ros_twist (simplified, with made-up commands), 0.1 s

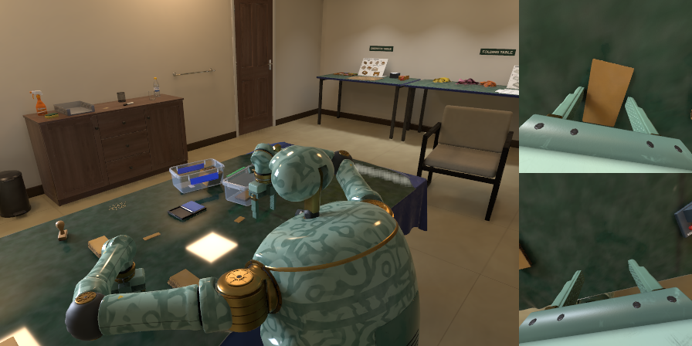R 520 -170 183, 0 0 -100, 7 -100 0, 80. L 571 339 12, 0 0 -100, -39 -92 0, 75. Base. Camera -340 601 800, 70 -61 -38, -66 -75 -1

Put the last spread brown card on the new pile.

right_twist: {linear: {x: 0.000, y: 0.000, z: 0.000}, angular: {x: 0.00, y: 0.00, z: 0.00}}
right_gripper: {position: 0.080}
left_twist: {linear: {x: 0.002, y: 0.003, z: 0.010}, angular: {x: 0.00, y: 0.00, z: 0.00}}
left_gripper: {position: 0.075}
cmd_vel: {linear: {x: 0.000, y: 0.000}, angular: {z: 0.00}}
